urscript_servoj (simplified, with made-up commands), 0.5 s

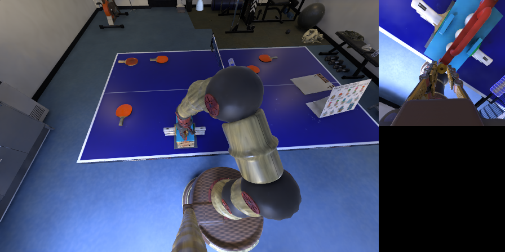R joints -26 4 40 106 0 29 -12, 430 199 228, 0 0 -100, 62 -78 0, 25. Torso joints 324. Base. Head -3 60. Camera 43 191 1038, 49 -3 -87, -5 -100 0
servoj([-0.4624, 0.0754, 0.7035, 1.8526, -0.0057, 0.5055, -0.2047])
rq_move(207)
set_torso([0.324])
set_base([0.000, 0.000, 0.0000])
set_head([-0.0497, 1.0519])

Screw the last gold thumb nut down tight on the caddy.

servoj([-0.4627, 0.0755, 0.7029, 1.8522, -0.0061, 0.5068, -0.2042])
rq_move(180)
set_base([0.000, 0.000, 0.0001])
